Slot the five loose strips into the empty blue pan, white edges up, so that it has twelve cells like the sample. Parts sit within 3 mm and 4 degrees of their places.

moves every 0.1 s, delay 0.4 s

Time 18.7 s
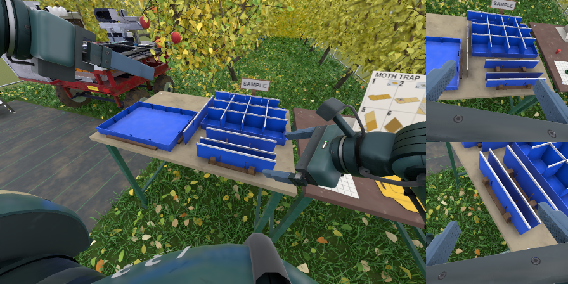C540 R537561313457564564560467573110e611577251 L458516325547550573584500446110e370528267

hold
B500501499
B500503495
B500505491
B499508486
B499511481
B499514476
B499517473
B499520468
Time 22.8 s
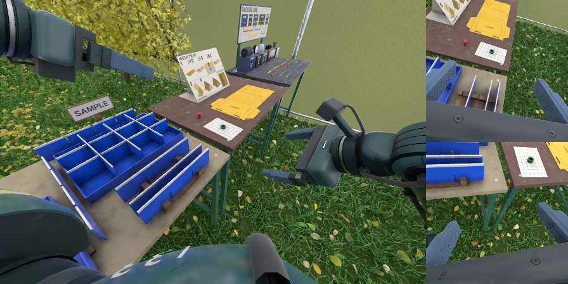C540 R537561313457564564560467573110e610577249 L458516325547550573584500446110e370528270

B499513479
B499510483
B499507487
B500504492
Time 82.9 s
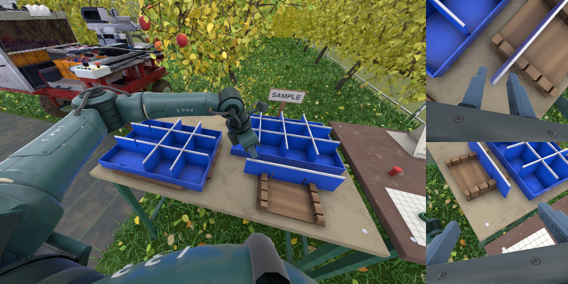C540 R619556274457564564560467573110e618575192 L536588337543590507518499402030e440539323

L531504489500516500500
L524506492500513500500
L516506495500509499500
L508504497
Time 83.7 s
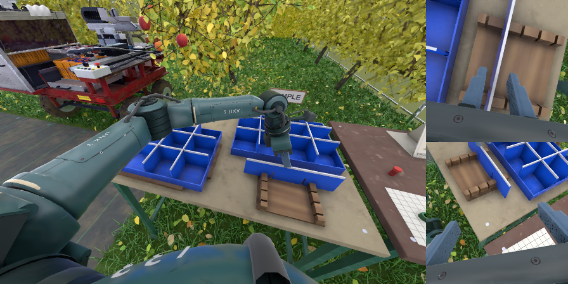C540 R619556274457564564560467573110e618575192 L561590329543589487474499404030e464544321

L508517498
L511523497
L512524496
L511522497
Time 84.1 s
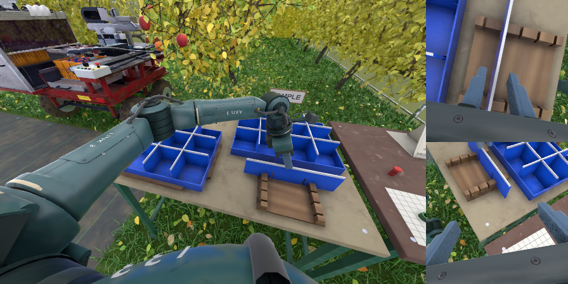C540 R619556274457564564560467573110e618575192 L562591329543589487473499404030e465544321

L509518498
L505510498501500499500
hold
L499500500
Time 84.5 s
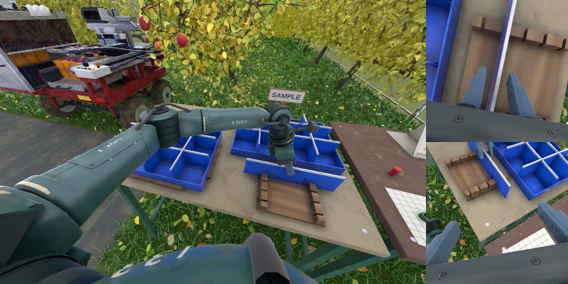C540 R619556274457564564560467573110e618575192 L566600327543589487474499404030e470549318

L499500501500500500470
hold
L500500500
hold
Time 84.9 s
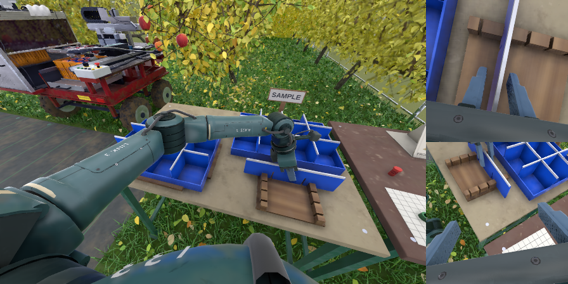C540 R619556274457564564560467573110e619575192 L568604327544589488474500404030e471550318

hold
hold
hold
hold
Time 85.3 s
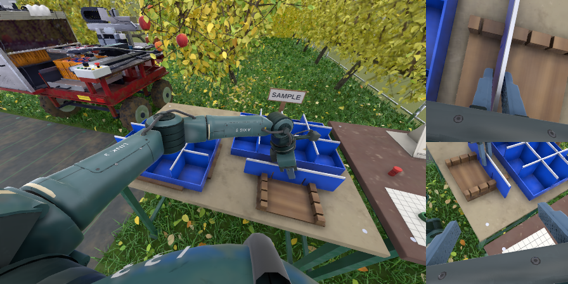C540 R619556274457564564560467573110e618575192 L568604327544589488474500404005e471551318

L500489500
L500476500
L498465501500499500500
L494460502500498500500
L486461505500496500500
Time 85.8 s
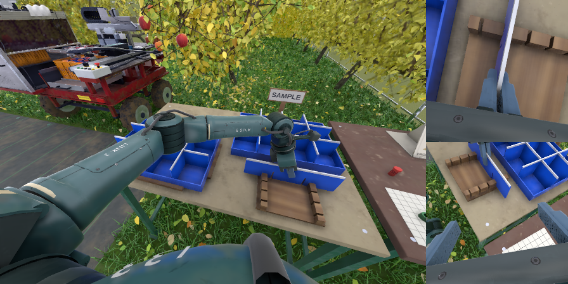C540 R619556274457564564560467573110e618575192 L568604327543589488474500404004e470550318

L478465509500493500500
L468472513499489500500
L459479515499487501500
L454486517500486500500
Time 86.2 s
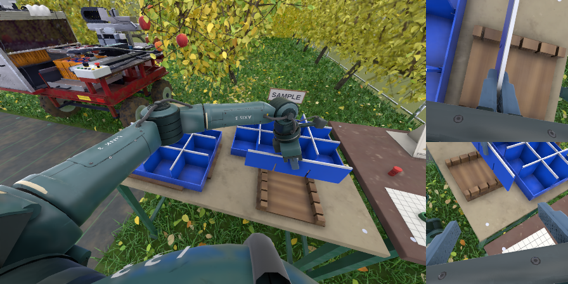C540 R619556274457564564560467573110e618575192 L566589327544589489476500403004e467541320

L451491518500485500500e452491503
L450496518499485500500e452494500
L449499519499485500500e452497496
L449501518500485501500
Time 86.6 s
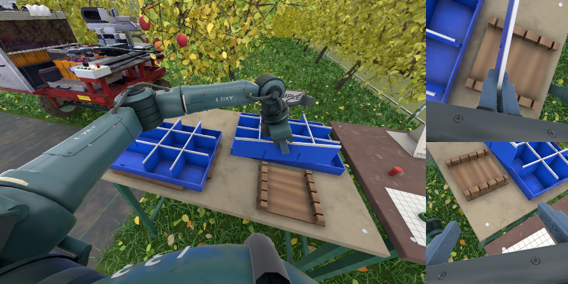C540 R619556274457563564560467573110e618575192 L551577333545589496492500400004e450536323

L449499519500484501500
L449498519500484500500
L449499519500484500500
L449500518499484501500
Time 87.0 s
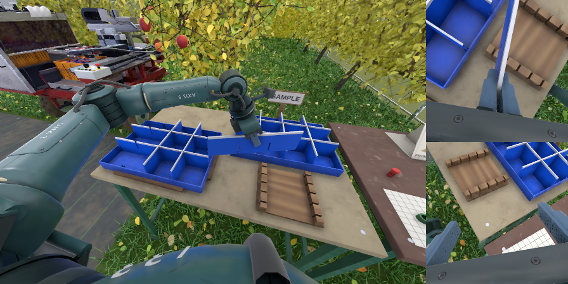C540 R619558274457563564560467573110e618576192 L529577341545589507515499401004e429536322

L449499518500484501500
L449499519500485500500
L448499519500485500500
L449499519500484500500e471497479
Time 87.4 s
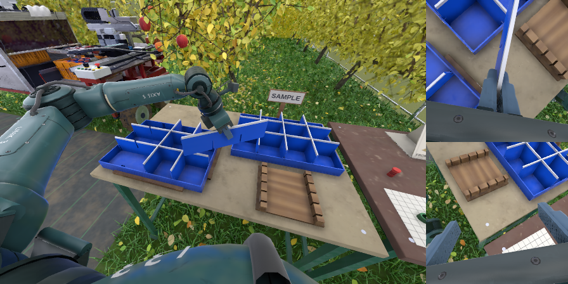C540 R619558274457563564560467573110e618576192 L507577349542589517539500408004e411536316

L449499518500484500500e475496480
L449498518500484500500
L448498518500484501500
L448499518500485501500
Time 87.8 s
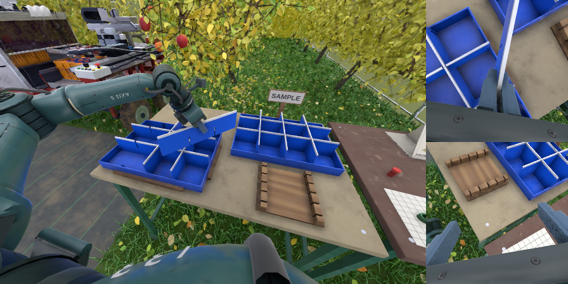C540 R619558274457564564560467573110e618576192 L485576358536589526559500419004e397535307

L449499519500485500500
L448499519500484500500
L448499518500484500500
L448501517500484500500
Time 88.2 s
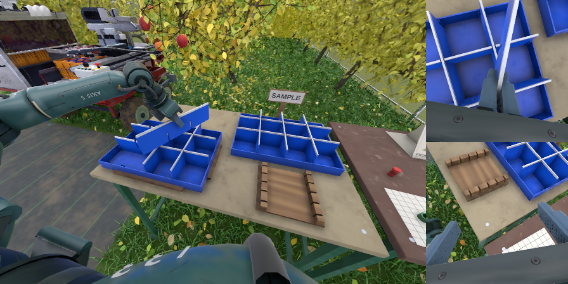C540 R619557274457564564560467573110e618575192 L463575365529590534577500436004e388535299

L451504517500485501500
L458509515500487501500
L466512511500490500500
L479516507500494500500
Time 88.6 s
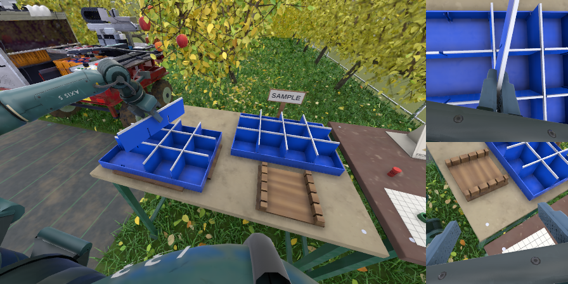C540 R619557274457564564560467573110e618575192 L440575373521589540589499455004e382536292

L489517503500496501500
L495512502
hold
hold
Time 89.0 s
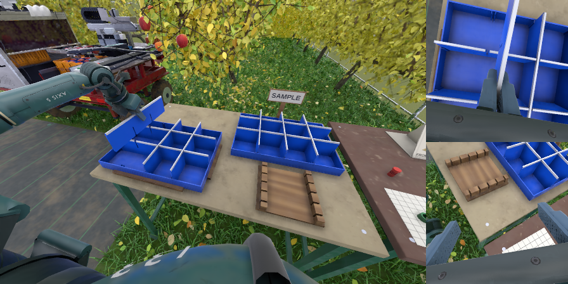C540 R619557274457564564560467573110e618575192 L423579379513590542596499471004e380537290

hold
hold
L501506499501500499500
L501514499
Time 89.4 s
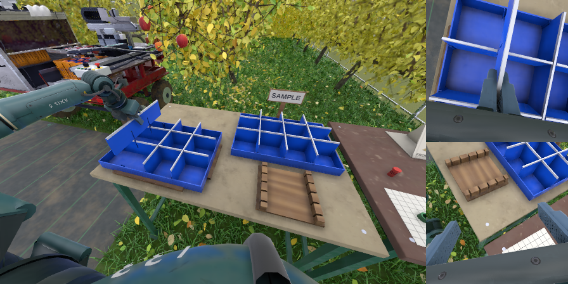C540 R619557274457564564560467573110e618575192 L421584380511590542597500474004e380538289

L500521499e499501499
L501523500
L501519500
L500516500
L499513500
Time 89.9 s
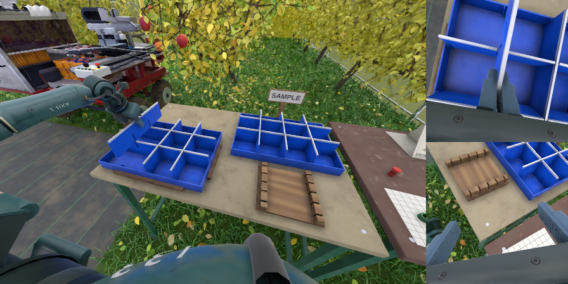C540 R619557274457564564560467573110e618576192 L421589379512589543597499474004e380539289

L500512500
L500514499
L500516499
L501517500
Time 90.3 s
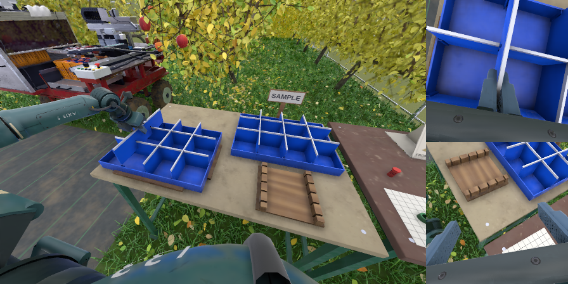C540 R619558274457564564560467573110e618576192 L421597380512589543597500474004e380540289

L501516500
L501510500
hold
hold
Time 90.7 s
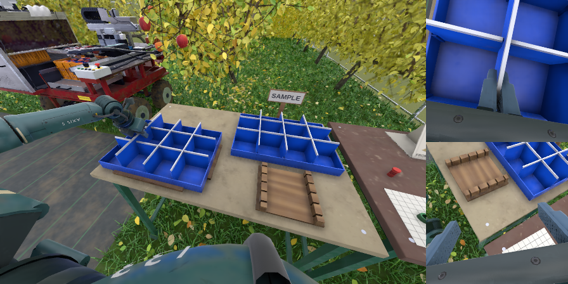C540 R619558274457564564560467573110e618576192 L421604379512589543597500474004e381542290

L500500500500500499526
hold
L500500500500500500500
hold
hold
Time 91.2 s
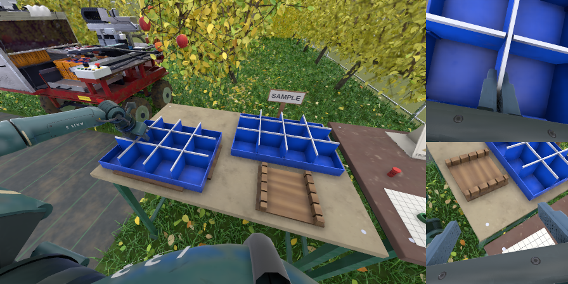C540 R619558274457564564560467573110e618576192 L421606379512589543597500474004e381542290

hold
hold
hold
L498489494
